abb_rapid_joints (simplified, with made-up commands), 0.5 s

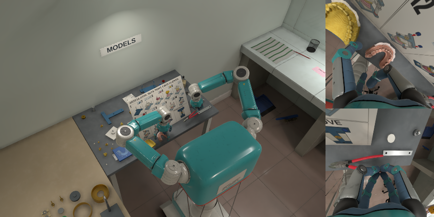R joints 112 52 -100 109 105 -82 -158, 426 -189 94, 1 -23 -97, -62 -77 17, 6, tips 0 -9 121, 10 0 123, 0 10 123, -9 0 123. L joints 92 44 -81 111 -86 82 87, 400 104 40, 0 1 -100, 100 4 0, 20, tips 0 -23 84, 56 0 123, 0 -56 123, -56 0 123. Torso joints 370. Base. Camera -425 641 1474, 54 -35 -77, -53 -85 2
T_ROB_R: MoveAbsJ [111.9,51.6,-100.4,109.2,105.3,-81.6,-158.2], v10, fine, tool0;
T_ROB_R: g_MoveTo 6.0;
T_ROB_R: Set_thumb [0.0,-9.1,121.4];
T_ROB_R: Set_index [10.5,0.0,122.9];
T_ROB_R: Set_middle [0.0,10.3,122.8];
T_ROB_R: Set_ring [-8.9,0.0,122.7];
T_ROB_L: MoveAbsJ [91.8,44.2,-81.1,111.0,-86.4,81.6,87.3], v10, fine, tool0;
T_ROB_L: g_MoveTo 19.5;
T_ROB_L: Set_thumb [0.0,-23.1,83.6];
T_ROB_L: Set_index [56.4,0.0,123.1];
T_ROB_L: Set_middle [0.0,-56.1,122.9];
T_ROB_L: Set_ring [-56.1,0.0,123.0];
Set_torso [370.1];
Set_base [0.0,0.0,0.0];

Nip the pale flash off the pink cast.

T_ROB_R: MoveAbsJ [112.0,51.7,-100.4,109.3,105.3,-81.5,-158.2], v10, fine, tool0;
T_ROB_R: g_MoveTo 0.0;
T_ROB_R: Set_thumb [0.0,17.8,98.4];
T_ROB_R: Set_index [-28.5,0.0,82.9];
T_ROB_R: Set_middle [0.0,-28.6,82.8];
T_ROB_R: Set_ring [30.0,0.0,81.7];
T_ROB_L: MoveAbsJ [89.4,43.2,-82.9,110.5,-89.7,79.7,87.5], v60, fine, tool0;
T_ROB_L: g_MoveTo 19.3;
T_ROB_L: Set_thumb [0.0,-23.1,82.2];
T_ROB_L: Set_index [56.5,0.0,123.0];
T_ROB_L: Set_middle [0.0,-56.2,122.8];
T_ROB_L: Set_ring [-56.3,0.0,122.9];
Set_base [0.3,0.0,0.0];
